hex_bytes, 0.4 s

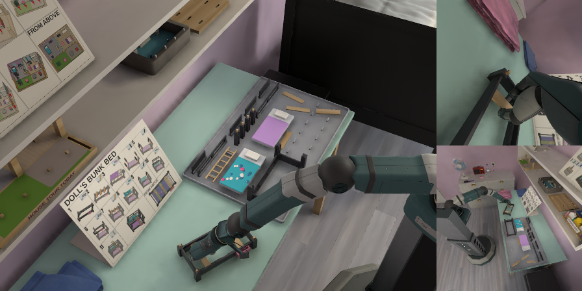R -73 1473 815, -12 94 33, -92 3 -40, 9, tips 16 29 124, 16 61 125, 7 45 63. Base. Camera 1508, -1 75 66, 100 1 0

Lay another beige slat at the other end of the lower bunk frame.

80C80081E800800800FFF8037C180F7F383D811800800800800800800
